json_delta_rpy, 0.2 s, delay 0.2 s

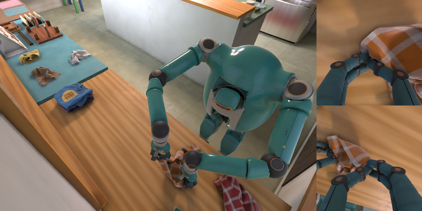R 537 -62 902, 0 1 -100, 43 -90 -1, 0, tips 0 -3 142, 12 4 144, -12 5 145. L 492 83 794, 1 0 -100, -18 -98 0, 0, tips 0 4 141, 12 -7 144, -12 -7 144. Base. Camera 840 244 1761, -46 -49 -74, -72 69 0

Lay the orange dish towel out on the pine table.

{"left": {"position": {"x": 0.4, "y": -0.6, "z": 11.3}, "thumb": {"thumb_x": 0.0, "thumb_y": -1.1, "thumb_z": 0.1}}}
